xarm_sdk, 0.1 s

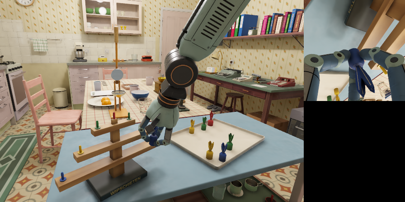R 426 238 903, 37 12 -92, 87 30 39, 19, tips 0 -16 146, 16 9 146, -16 9 146. Base. Camera -51 395 1177, 92 -28 -29, -29 -96 2
arm.set_servo_cartesian([425.7, 238.1, 902.8, 156.9, 0.5, 108.6])
arm.set_gripper_position(114)
arm.move_thumb(0.0, -15.8, 145.5)
arm.move_index(16.0, 9.0, 145.6)
arm.move_middle(-16.4, 8.5, 145.8)
base.move(0.0, 0.0, 0.0)

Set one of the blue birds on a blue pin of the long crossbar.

arm.set_servo_cartesian([400.9, 282.0, 916.6, 158.4, -0.1, 117.0])
arm.set_gripper_position(27)
arm.move_thumb(0.0, -3.7, 139.4)
arm.move_index(-1.1, -0.2, 136.5)
arm.move_middle(2.4, 0.2, 135.7)
